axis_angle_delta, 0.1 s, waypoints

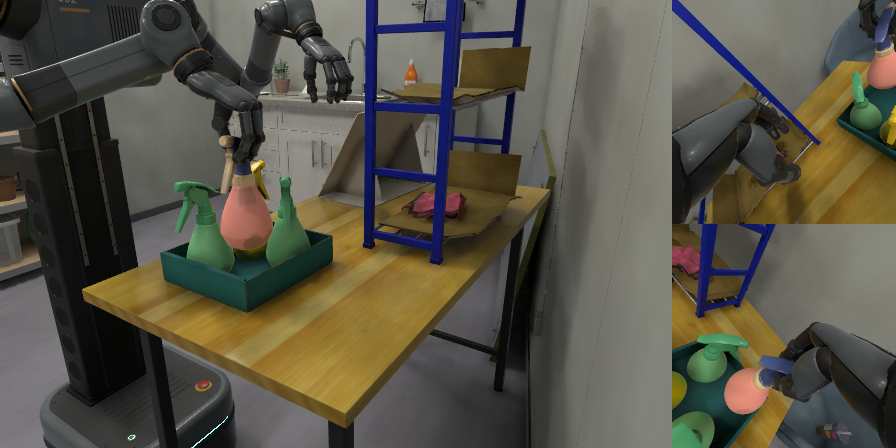R 547 -48 261, 1 0 -100, 95 30 1, 11, tips 17 30 123, 24 57 125, 6 57 125, -13 53 122. L 471 300 325, 5 -2 -100, -96 26 -6, 52, tips 17 -13 123, 27 -81 124, 6 -81 124, -16 -81 121. Base. Camera 1118 -610 413, -53 78 -34, 83 56 -1

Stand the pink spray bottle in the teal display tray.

right position: -0.8 0.3 -0.7; rotation: -0.03 0.39 0.92 1.8; gripper: 0.0; thumb: 0.5 3.5 -1.5; index: -0.2 -2.1 -0.9; middle: 0.0 -1.1 -0.5; ring: 0.1 -0.7 -0.4
left position: 0.0 0.0 0.0; rotation: 0.01 -0.64 -0.77 0.6; gripper: 5.2; thumb: 0.0 0.0 0.0; index: 0.0 0.1 0.0; middle: 0.0 0.0 0.0; ring: 0.0 0.0 0.0
base: 0.1 0.0 0.0
